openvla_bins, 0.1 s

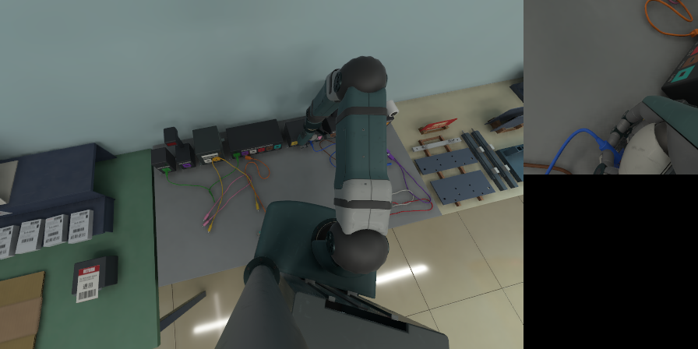R 250 -155 997, 58 13 80, -77 39 50, 0, tips 19 35 106, 19 56 108, 6 45 63. Base. Head 15 69. Camera 903, 0 -36 -93

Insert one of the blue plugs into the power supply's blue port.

128 127 128 128 128 128 0 128 128 128 128 128 128 128 128 128 128 128 128 128 128
